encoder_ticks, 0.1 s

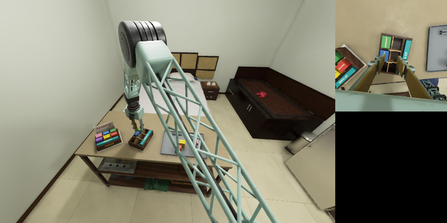R joints -37 52 90 0 37 52, 721 526 931, 1 0 -100, -25 -97 0, 49. Torso joints 223. Camera 66 218 1665, 79 7 -61, 8 -100 0
1623,2643,3071,2044,2474,2643,49,223

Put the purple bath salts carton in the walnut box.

1654,2609,3140,2050,2443,2580,49,223
